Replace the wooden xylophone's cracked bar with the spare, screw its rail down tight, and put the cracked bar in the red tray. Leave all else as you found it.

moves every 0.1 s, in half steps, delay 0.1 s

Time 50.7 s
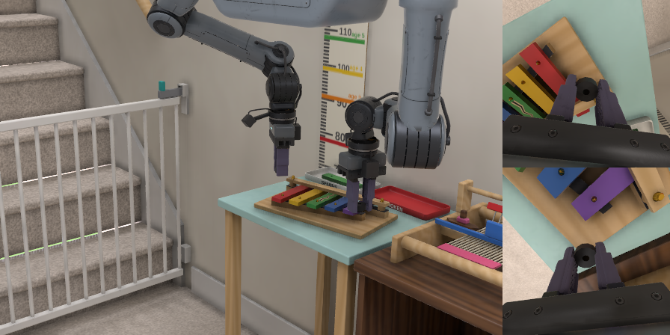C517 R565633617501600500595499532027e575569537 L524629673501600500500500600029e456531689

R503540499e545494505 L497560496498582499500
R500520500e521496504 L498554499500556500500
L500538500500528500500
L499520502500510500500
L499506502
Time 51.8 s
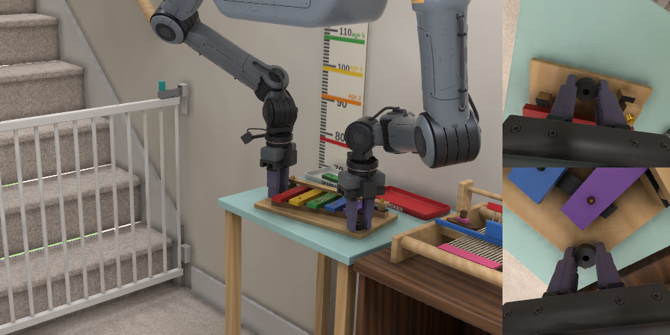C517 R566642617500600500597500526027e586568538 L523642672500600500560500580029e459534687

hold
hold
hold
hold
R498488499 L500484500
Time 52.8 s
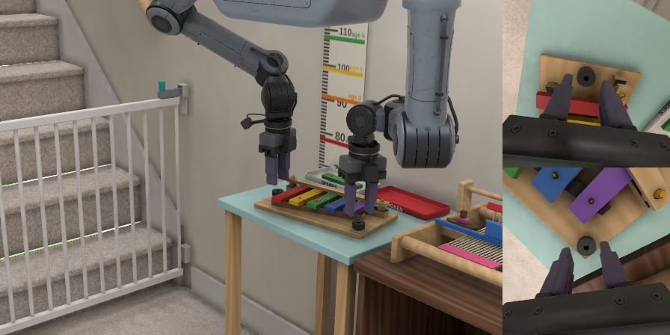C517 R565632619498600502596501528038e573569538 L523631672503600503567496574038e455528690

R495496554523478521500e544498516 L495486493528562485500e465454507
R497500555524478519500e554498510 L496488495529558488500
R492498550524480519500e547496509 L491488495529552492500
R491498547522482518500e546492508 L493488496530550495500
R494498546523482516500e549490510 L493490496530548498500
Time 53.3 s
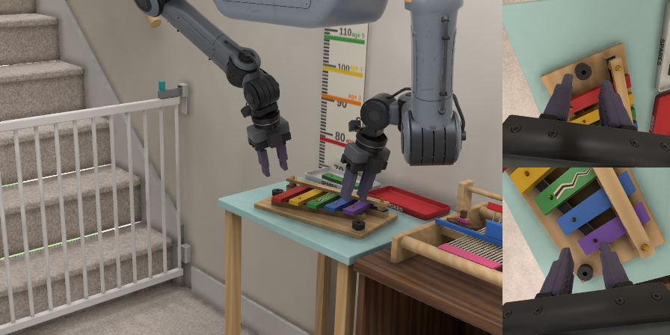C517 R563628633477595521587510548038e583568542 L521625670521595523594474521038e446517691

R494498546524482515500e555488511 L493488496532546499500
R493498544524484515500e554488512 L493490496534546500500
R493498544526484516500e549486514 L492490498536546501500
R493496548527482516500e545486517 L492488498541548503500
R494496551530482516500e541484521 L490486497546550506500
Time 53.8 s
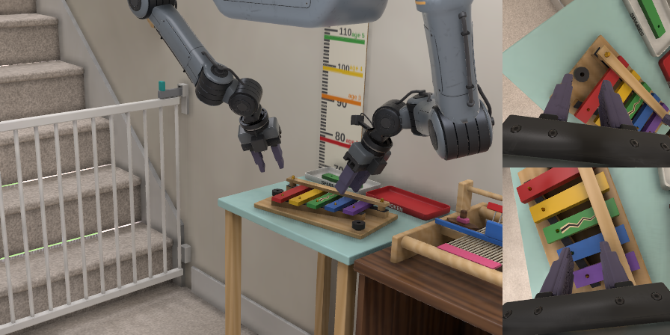C517 R561628644462586534577509563038e594565545 L519622669533587537594474476038e445521687

R495496549528484515500e537484524 L491486495546548508500
R495496545528486512500e531484523 L494488495543540509500e495538466
R496496534522490509500e524486519 L495490497535530507500e487530464
R499498515 L497494496519516503500
R500500504504500502500 L498498499
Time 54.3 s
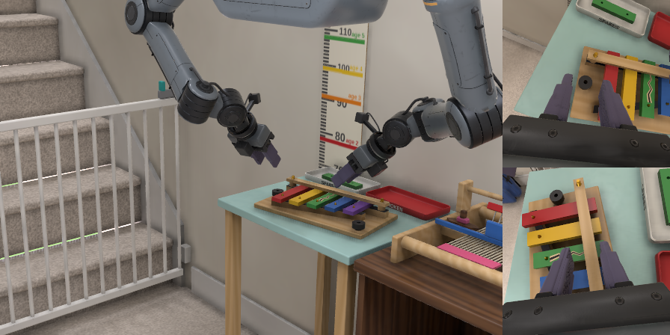C517 R560627657447570547567501574038e603561551 L517618668546572552576498435038e443531679

hold
hold
R501514498500498500500e510494507
R503526499e517488515
R504526502500498500500e513490514 L502500501
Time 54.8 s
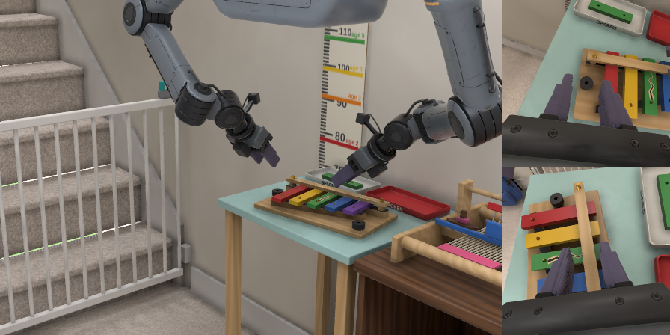C517 R560629657446569548566500575038e605559553 L517618667547571553575500434038e443531678

R502522501e508494511
R500520500e504496509
R500518500e503496506
R500510500e503498504
Re502498501
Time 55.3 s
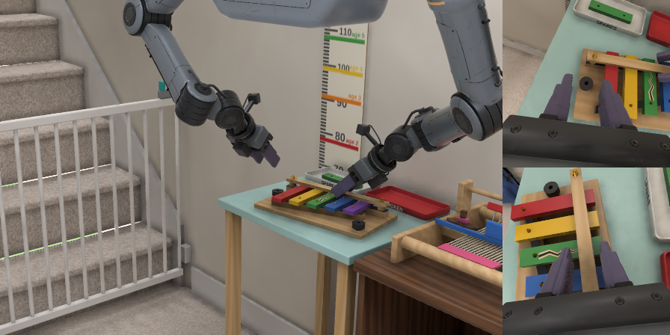C517 R560634657445569547566500575038e606558555 L517618668547571553575500434038e443531679

hold
R500502500
hold
R500500500501500498462 L500500500502500501496
hold
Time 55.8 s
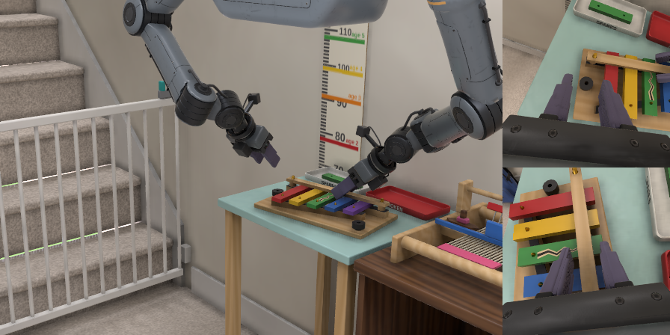C517 R560635657445569547566500575038e607558555 L517618668547571553575500434038e443532678

R501500498500500500500 L500500500500500500500
R500500500
hold
hold
R500498500 L504502497
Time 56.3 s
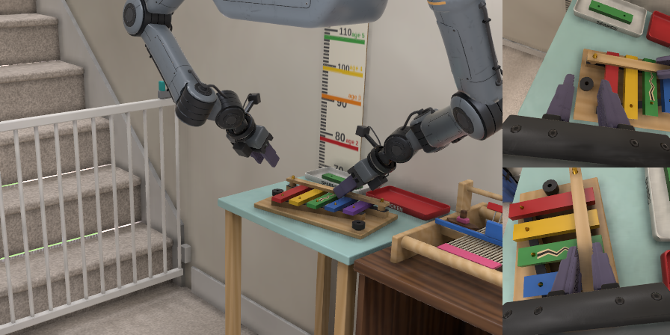C517 R560635657445569548566500575019e607558555 L517618668547571553575500434034e443532678

R500484500e513494497 L521506490e503518486
R500466500e529486497 L542512484e506534471
R502448501e540478496 L563518474e514550455
R504438497e542478493 L575520469e523562447
R516434479 L578522466
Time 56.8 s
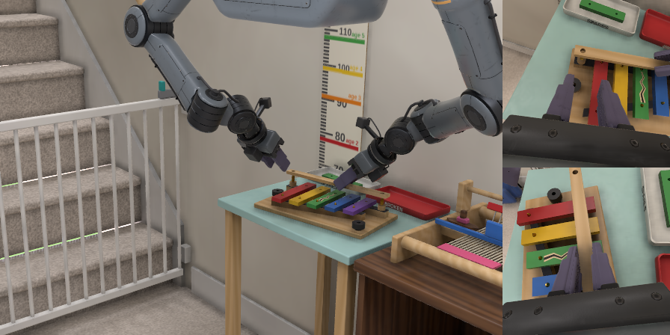C517 R560626657446569548566500575019e614554554 L528621663547571553575500434034e446542669

R530436459 L581522465500498500500
R548452442 L580520467
R558468431 L573520468
R559476425 L558516476
R559476425 L540512483
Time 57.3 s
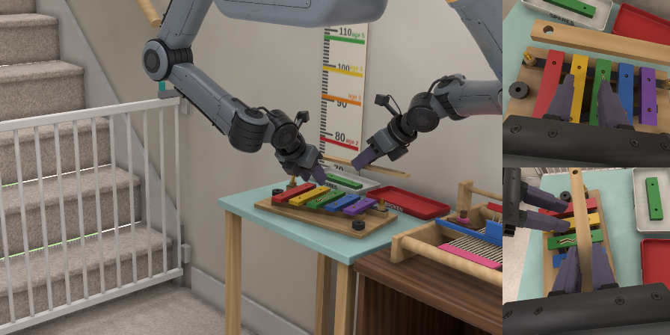C517 R572612643446569548566500575019e627549536 L549627655546570554575500434034e460557657

R561478426 L521506490
R560476428e525468425
R558476427
R558478427
R560478428
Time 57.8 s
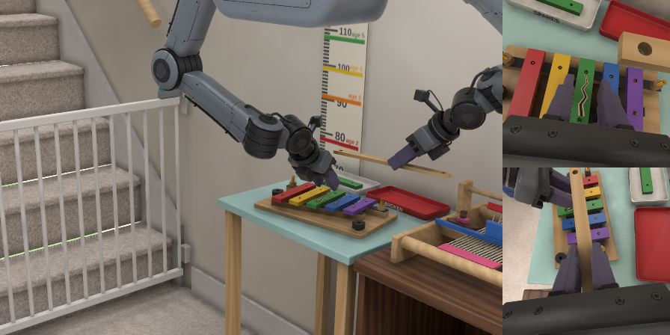C517 R587606624446569548566500575019e633541519 L552628653546571554575500434034e462558656

R556478432
R545482444
R532488460
R515494481
R505498496
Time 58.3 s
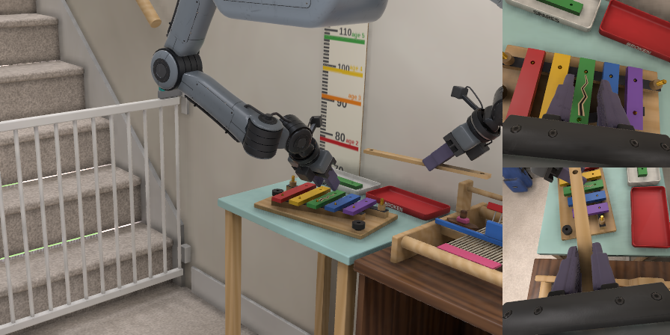C517 R600601607446569548566500575019e636530504 L553628653546571553575500434034e462558656

hold
hold
L501518498
L499536497497500501500
L498536499
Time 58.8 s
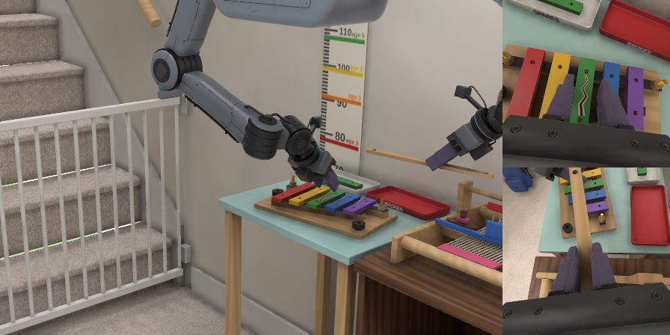C517 R601601607445569548566500575019e637529503 L553631653546571553575500434034e462559655

L497528501
L500516500
hold
hold
hold
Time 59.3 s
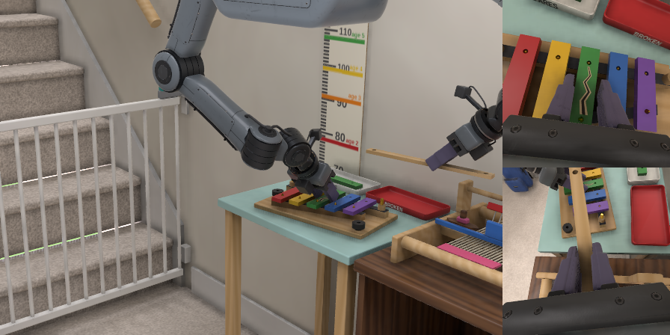C517 R601601607445569548566500575019e637529503 L552636652546571553575500434034e463559655

L500500500500500500466
hold
hold
hold
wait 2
L500490500
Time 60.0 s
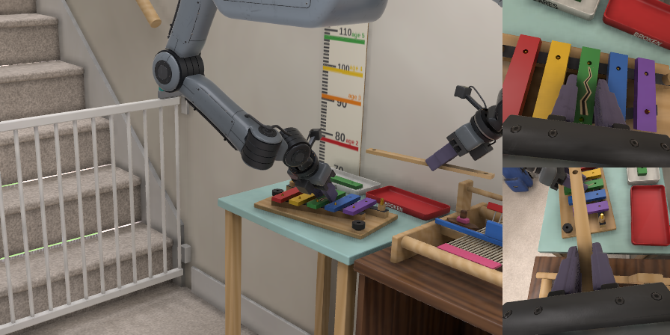C517 R601601607445569548566500575019e637529503 L552636652546571553575500434027e463559655

L500472500
L504452502500504500500
L510436503500508500500e492486528
L529444508501522498500
L556472513501544498500
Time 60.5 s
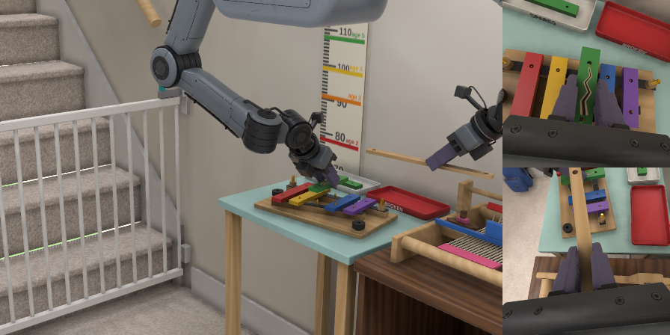C517 R601601607445569548566500575019e637529503 L554624653549572550572500430027e461557658

L572492517501558498500
L574500518500562500500
L571504514497564501500
L570506514497564501500
L567504514497562501500
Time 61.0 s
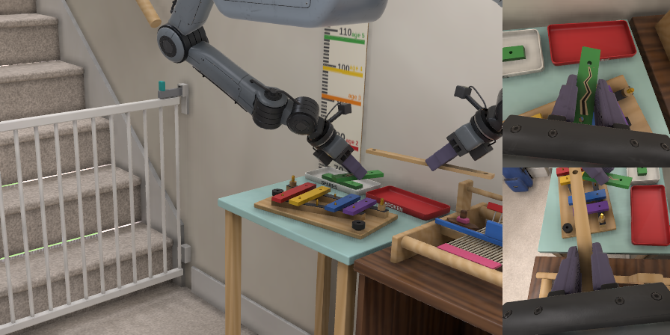C517 R601601607446569548566500575019e637529503 L574623657568571518525501403027e463545680

L567504514497562501500
L566506516499562502500
L563504517499562502500
L563504517499562502500
L563504517499562502500
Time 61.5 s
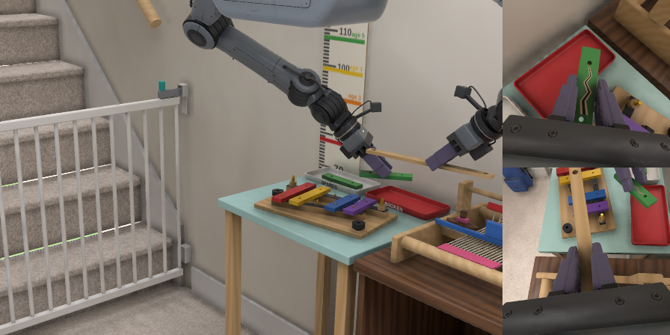C517 R601601607446569548566500575019e637529503 L592624661567571478468501405027e478538692

L558514514499558502500
L547534513499548502500
L531548509499532502500
L513550505500514500500
L502538501
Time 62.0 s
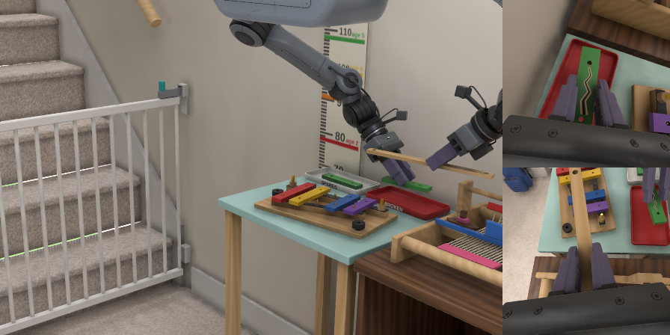C517 R601601607446569548566500575019e637529503 L605633664551571451431500428027e509537691

hold
L500504500
hold
hold
L500518500
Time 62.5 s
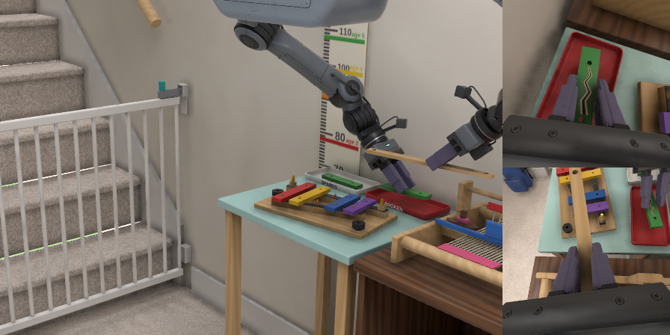C517 R601601607445569548566500575019e637529503 L604635664551571451431500428027e510538690

L499534502
L500534500
L500526500
L499514502
L500504500502500501500
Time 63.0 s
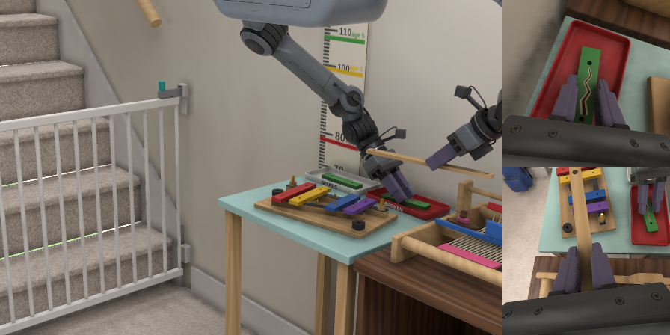C517 R601601607446569548566500575019e637529503 L604643664551571451431500428027e514541686

hold
hold
L499500502500500500512
hold
L500500500
hold
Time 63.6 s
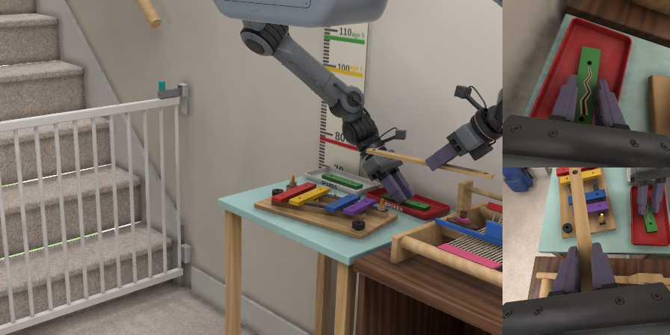C517 R601601607445569548566500575019e637529503 L604643665551571452431500428027e514541686

hold
hold
L500496500
L500476500
L498454504
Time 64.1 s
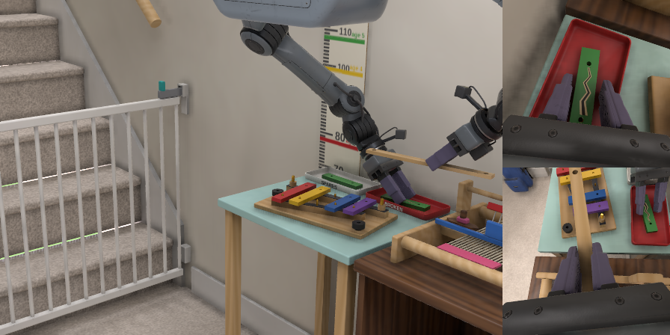C517 R601601607445569548566500575019e637529503 L604642664551571452431500428039e514541686

L485444519500502500500
L469448538499504502500
L454470559501506503500
L444492570504508502500
L437504573504508502500
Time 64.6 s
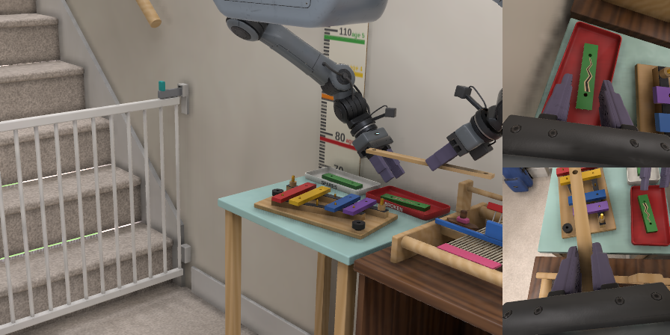C517 R601601607446569548566500575019e637529503 L595630677548573451428500430039e503532696

L437504573501506503500
L440504577501506503500
L441504575503508504500
L443502572503508504500e505470516
L444502568504506502500e506466519
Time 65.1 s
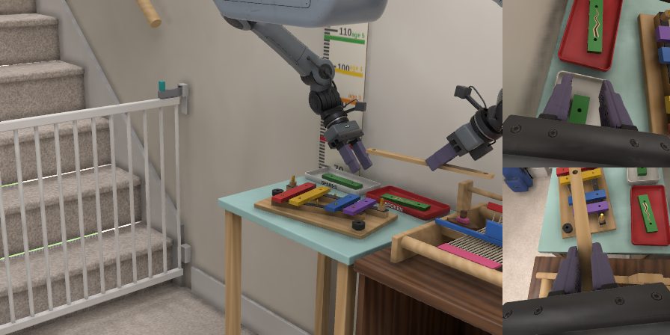C517 R601601607446569548566500575019e637529503 L578631697543575449424500435039e501525701

L454502557504506502500e506472514
L468502540e507484508
L484500519
L495500504
hold
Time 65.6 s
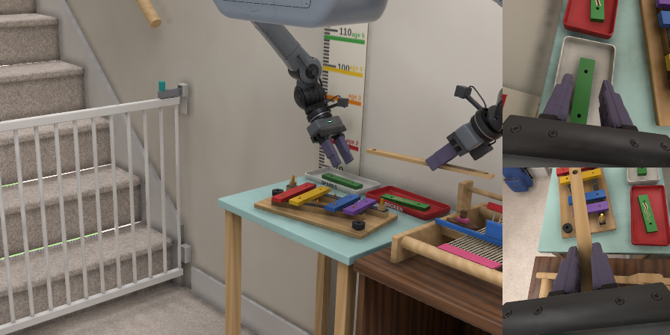C517 R601601607446569548566500575019e637529503 L570632706541576449422500437039e502521703

hold
L501520498
L501540498499502502500
L502542496
L503534499
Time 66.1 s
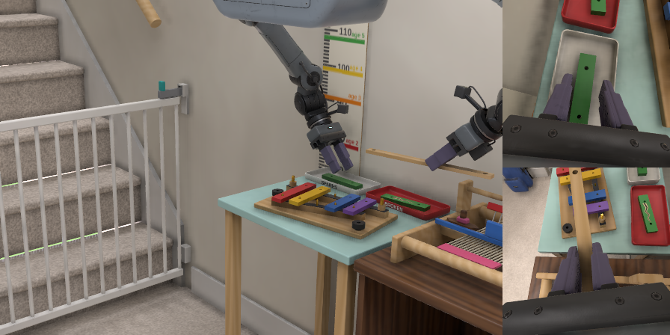C517 R601601607445569548566500575019e637529503 L570637706540576448421499438039e505524701

L498530504
L499524502
L503512499
L500504500
hold
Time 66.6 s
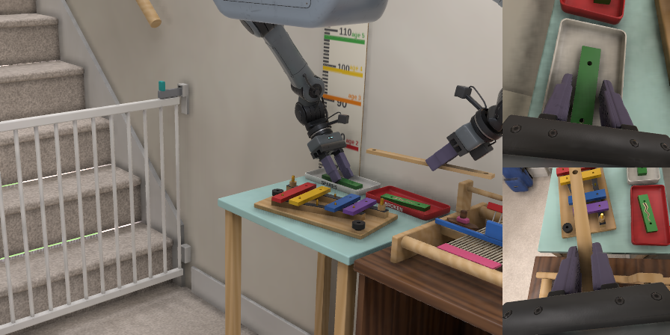C517 R601601607446569548566500575019e637529503 L571643706540576449421499438039e511531695

hold
L500500500500500500461
hold
hold
hold
hold
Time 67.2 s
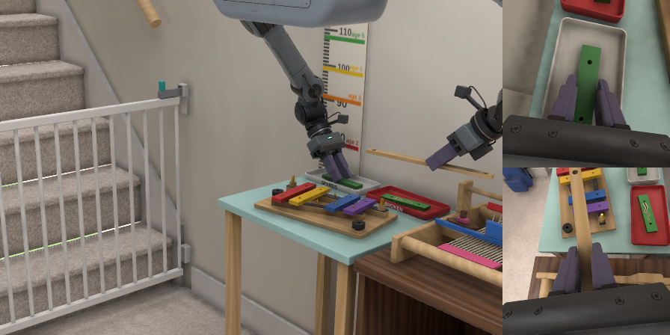C517 R601601607445569548566500575019e637529503 L570643706540576449422499438027e511531695

hold
L500496500
L500472500e475462530
L501444498e456434545
L496420495500492500500e434428549
L496414482500484500500
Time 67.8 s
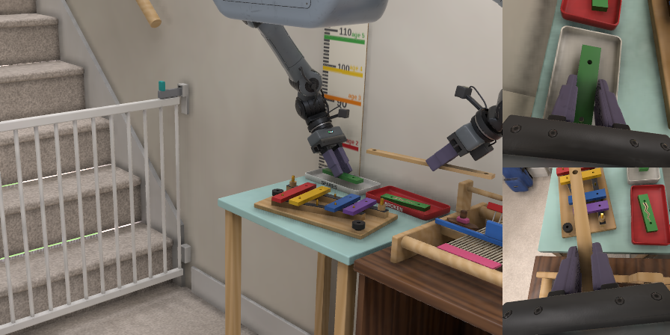C517 R601601607446569548566500575019e637529503 L571637706540576449422500438027e507523701

L490440459500466500500
L487470437498448499500
L483488428499438497500
L482494430501436498500
L483496433501436498500
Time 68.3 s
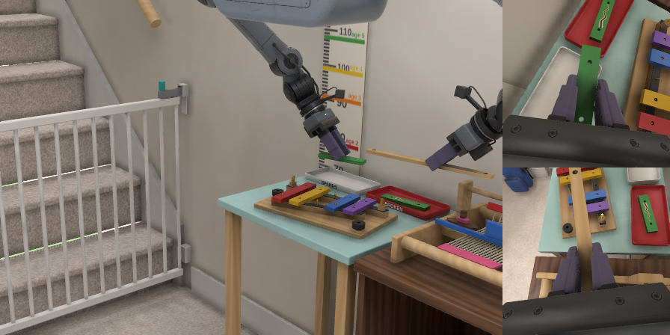C517 R601601607445569548566500575019e637529503 L567623694556577468450500413027e478514706

L481498432499434497500
L477500432498434499500
L477500432500436500500
L477500432503436499500
L477500432503436499500
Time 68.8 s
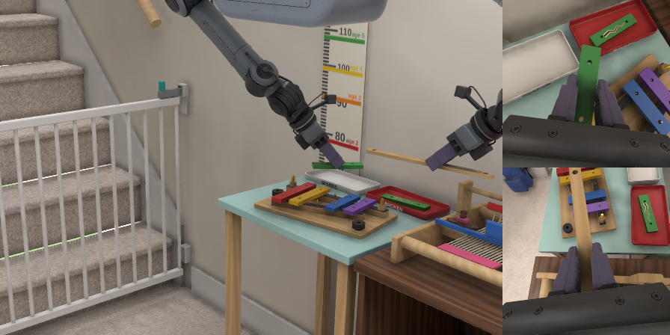C517 R601601607445569548566500575019e637529503 L561622674564576510516500401027e465523697

L475500435500440500500
L476502438500444500500e519600429
L475510440503444499500e523618399
L473520439502446501500e532620377
L478532455502462501500e521586394
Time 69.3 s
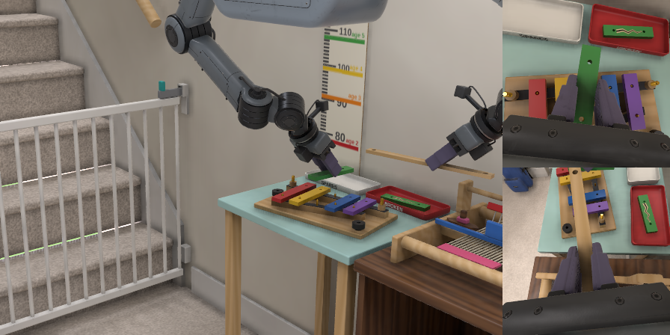C517 R601601607445569548566500575019e637529503 L555622659551576540562499422027e468544682

L491544482504484502500e507542438
L498534499
L502514501500500500500
hold
hold
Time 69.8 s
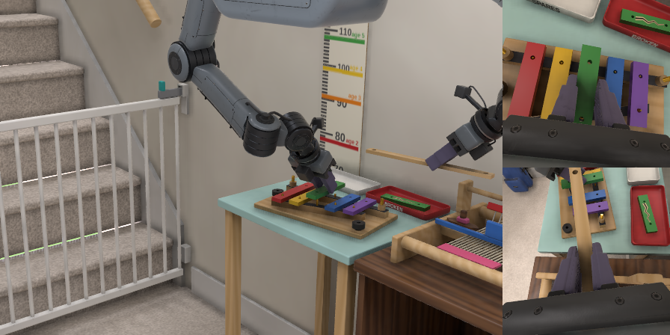C517 R601601607445569548566500575019e637529503 L552630653543576549575500434027e470555668

L500500500
hold
L500504500
L503512499
L503518499
L502518501
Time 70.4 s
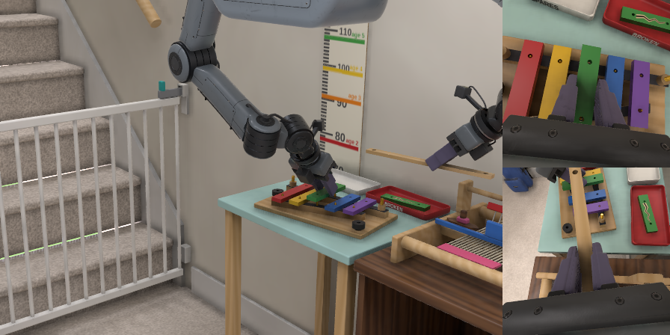C517 R601601607445569548566500575019e637529503 L552632653543576549575500434027e470556668

L500516500
L500514500
L501512498
hold
hold
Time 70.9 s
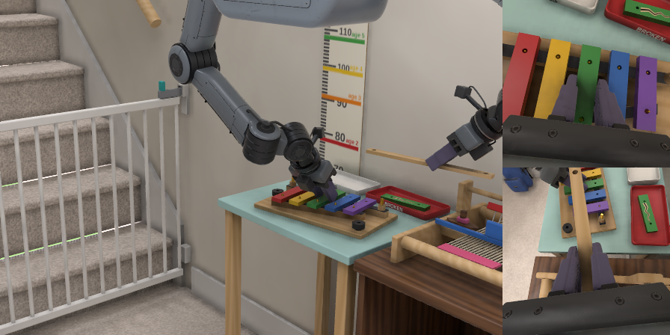C517 R601601607445569548566500575019e637529503 L552636653543576549575500434027e471556667

L500502500500500500510
L500502500500500500507
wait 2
L500500500
L500480500
L500454500
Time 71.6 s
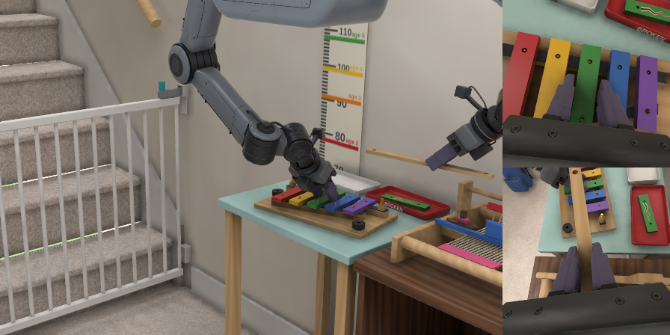C517 R601601607445569548566500575019e637529503 L552636653543576549575500434034e470556667

L496444503490484493500
L490450506478464482500e471494494
L485468508468448475500e459492488
L482490509461436471500e459488492
L483502511458430469500e462486499
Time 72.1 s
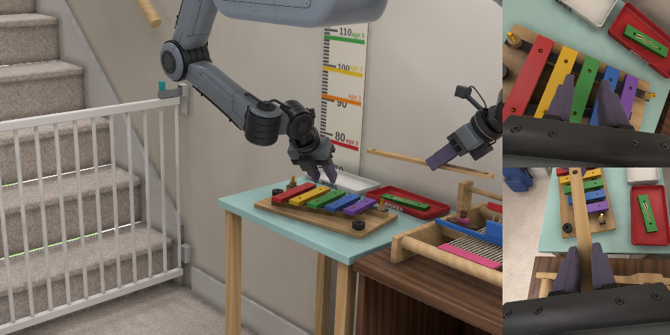C517 R601601607445569548566500575019e637529503 L550624653540579547587482455034e465554666

L483504511458428469500
L479504510459426470500
L479502510458426472500
L481502510460426473500
L481502510464424474500
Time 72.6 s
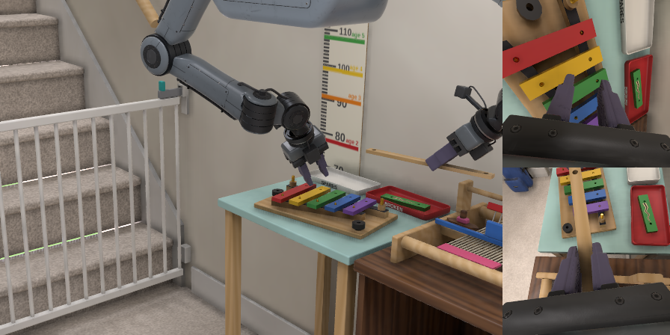C517 R601601607445569548566500575019e637529503 L545625656534585539582453532034e454550665

L479504510463422476500
L480504508464422479500
L479502510465420480500
L482502509467420481500
L481504510468418483500e470512388
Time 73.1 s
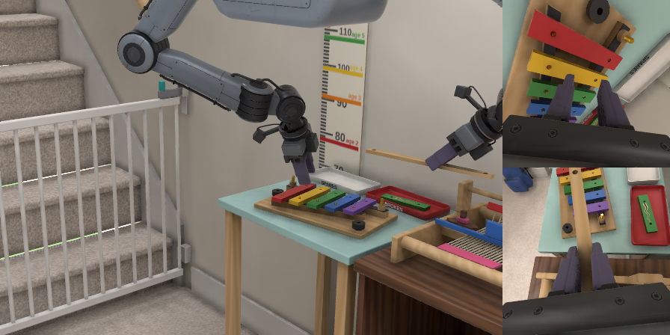C517 R601601607445569548566500575019e637529503 L539626659526592531516465592034e440548649

L480504512470418484500
L478502511472416485500
L478502511473416486500
L478504511474416489500e544518376
L480504512475416492500e560516394
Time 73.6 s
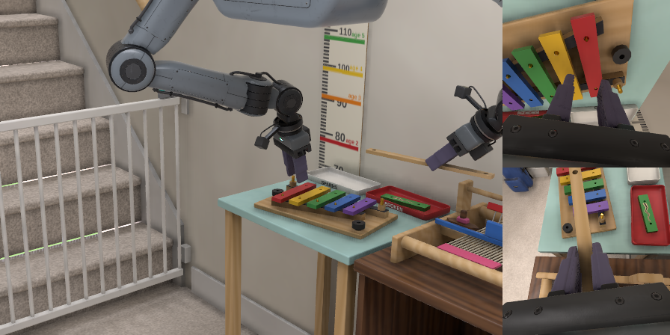C517 R601601607445569548566500575019e637529503 L534627662519596522446491584034e442552618

R489506517 L482500513480416492500e567514409
R473516535 L484502510481414493500e570510426
R455526556 L484502510482414495500e562510451
R445532571 L483500511482414495500e552510473
R441534580 L486500511484414496500e540510487
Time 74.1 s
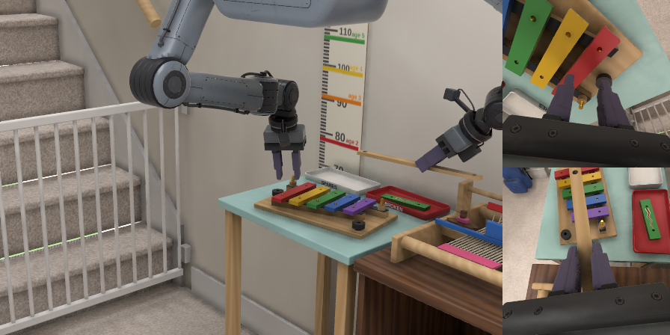C517 R595604614445569547566500576019e635535510 L529628664511598514402509517034e460555594

R439534579 L485502508486414497500
R442534578 L486502509488412498500
R442534578 L487502507489412499500
R439534579 L487500507491414500500
R438536576500500500500 L485500508490414502500
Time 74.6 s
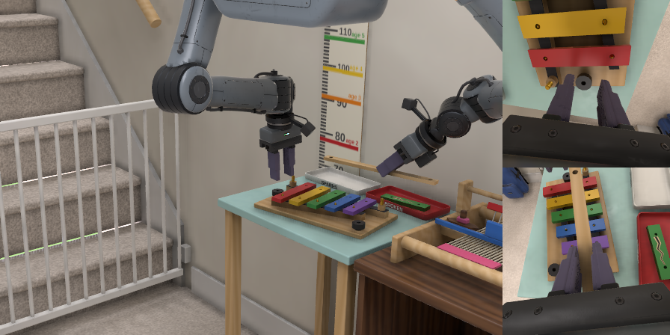C517 R579614636445569547565500576019e628547531 L525628666506600507423509437034e470558593

R440540572 L485502508490414502500
R443546567 L487502507492416503500
R451544551 L491502504494430503500
R462536534 L491502504495448502500
R478522516 L495502502496468500500
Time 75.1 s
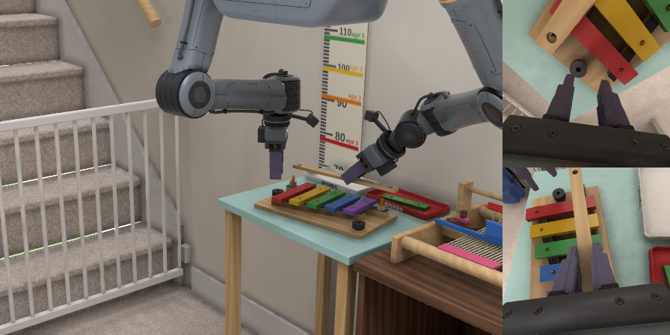C517 R563626655445569547565500576019e616554552 L521628668501600502491502400034e470562603

L501500498497488501500
R500500500
hold
hold
hold
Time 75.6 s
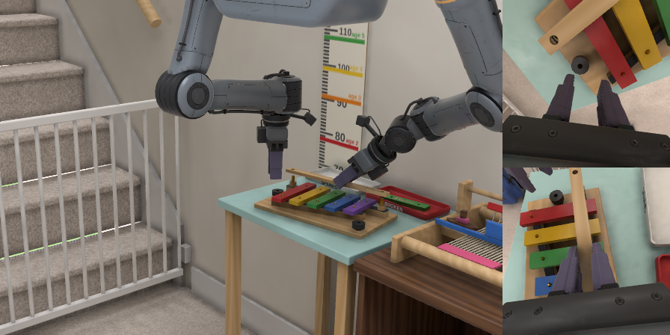C517 R560628657445569547566500576019e613554555 L521628668500600500505500400034e470563605

R502510501499500502500
R504520502
R502520501
R503518499500502500500
R501516498 L500500500
